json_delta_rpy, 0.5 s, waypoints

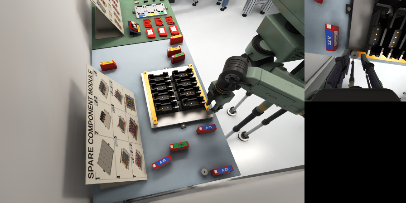R 494 167 944, 0 0 -100, 15 -99 0, 31. Base. Camera 805 451 1596, -8 -48 -87, -98 19 -2

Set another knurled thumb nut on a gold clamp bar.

{"arm": {"position": {"x": 1.3, "y": -97.0, "z": 31.5}, "rotation": {"roll": -0.2, "pitch": 0.0, "yaw": 35.8}, "grip": 0.28}, "base": {"forward": 0.7, "left": 0.0, "turn_left": 0.0}}
